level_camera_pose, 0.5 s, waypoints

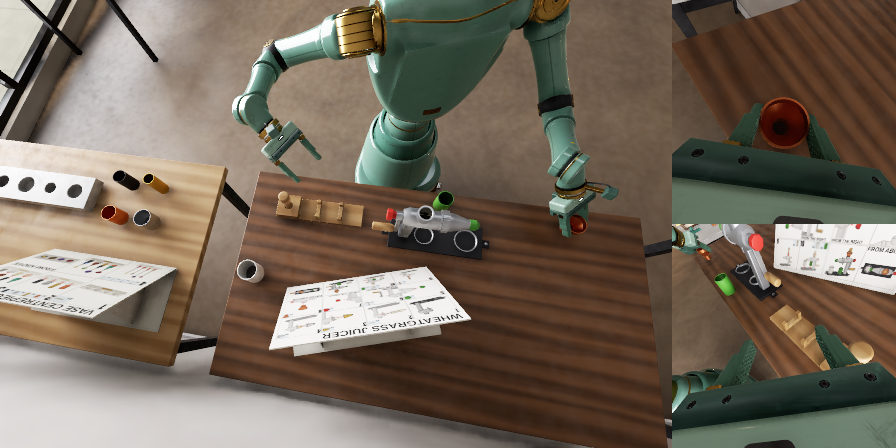R -126 800 412, 65 53 -54, -64 0 -77, 80. L 642 900 256, 41 70 -58, -81 0 -58, 56. Base. Camera 949, -5 96 29, 100 5 0
R469700353565553446436500423080 L661725314541570442419500442056 B500500500

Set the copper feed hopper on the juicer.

R468700353 L634701313517570431403500476046
